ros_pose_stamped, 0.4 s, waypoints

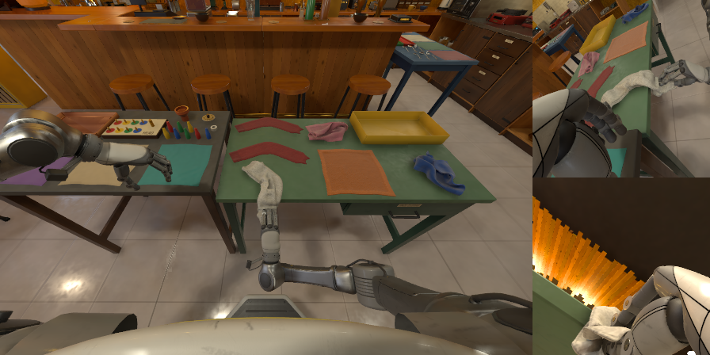R 483 -1 767, 99 0 -12, 12 0 99, 0, tips 17 40 135, 25 55 136, 6 55 137, -12 52 132. L 461 343 1000, 0 0 -100, -50 87 0, 69, tips 12 -8 134, 25 -94 135, 7 -93 135, -11 -94 131. Base. Head 0 50. Camera 131 2 1415, 64 0 -77, 0 -100 0
right_pose: {position: {x: 0.4830, y: -0.0013, z: 0.7666}, orientation: {x: 0.530, y: 0.529, z: 0.470, w: 0.468}}
right_gripper: {position: 0.0000}
right_thumb: {thumb_x: 0.0166, thumb_y: 0.0395, thumb_z: 0.1351}
right_index: {index_x: 0.0254, index_y: 0.0547, index_z: 0.1358}
right_middle: {middle_x: 0.0065, middle_y: 0.0554, middle_z: 0.1368}
right_ring: {ring_x: -0.0115, ring_y: 0.0517, ring_z: 0.1318}
left_pose: {position: {x: 0.4609, y: 0.3427, z: 0.9998}, orientation: {x: -0.256, y: 0.967, z: 0.000, w: 0.002}}
left_gripper: {position: 0.0692}
left_thumb: {thumb_x: 0.0116, thumb_y: -0.0081, thumb_z: 0.1341}
left_index: {index_x: 0.0250, index_y: -0.0937, index_z: 0.1355}
left_middle: {middle_x: 0.0066, middle_y: -0.0934, middle_z: 0.1354}
left_ring: {ring_x: -0.0115, ring_y: -0.0942, ring_z: 0.1314}
base: {forward: 0.0000, left: 0.0000, turn_left: 0.000}
head: {pan: -0.002, tilt: 0.871}

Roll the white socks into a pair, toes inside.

right_pose: {position: {x: 0.4783, y: -0.0028, z: 0.8105}, orientation: {x: 0.542, y: 0.542, z: 0.454, w: 0.454}}
right_thumb: {thumb_x: 0.0194, thumb_y: 0.0654, thumb_z: 0.1255}
right_index: {index_x: 0.0217, index_y: 0.0408, index_z: 0.1299}
right_middle: {middle_x: 0.0058, middle_y: 0.0455, middle_z: 0.1319}
right_ring: {ring_x: -0.0115, ring_y: 0.0515, ring_z: 0.1318}
left_pose: {position: {x: 0.4609, y: 0.3427, z: 0.9998}, orientation: {x: -0.256, y: 0.967, z: 0.001, w: 0.002}}
left_gripper: {position: 0.0693}
left_thumb: {thumb_x: 0.0114, thumb_y: -0.0077, thumb_z: 0.1340}
left_index: {index_x: 0.0250, index_y: -0.0941, index_z: 0.1355}
left_middle: {middle_x: 0.0065, middle_y: -0.0933, middle_z: 0.1355}
left_ring: {ring_x: -0.0114, ring_y: -0.0947, ring_z: 0.1313}
base: {forward: 0.0002, left: 0.0000, turn_left: 0.000}
